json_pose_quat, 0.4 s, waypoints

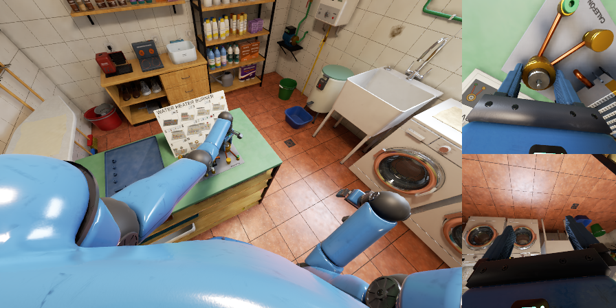R 389 -410 1077, 37 -23 -90, 53 85 1, 94. L 673 179 919, 0 0 -100, -93 37 0, 59. Base. Camera 99 16 1688, 55 13 -82, 23 -97 0
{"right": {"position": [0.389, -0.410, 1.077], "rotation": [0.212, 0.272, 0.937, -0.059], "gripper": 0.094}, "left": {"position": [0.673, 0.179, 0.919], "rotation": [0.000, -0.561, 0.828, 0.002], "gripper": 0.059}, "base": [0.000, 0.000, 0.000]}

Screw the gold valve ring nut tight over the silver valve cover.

{"right": {"position": [0.390, -0.410, 1.077]}, "left": {"position": [0.673, 0.181, 0.918], "rotation": [0.001, -0.119, 0.993, 0.001], "gripper": 0.049}}
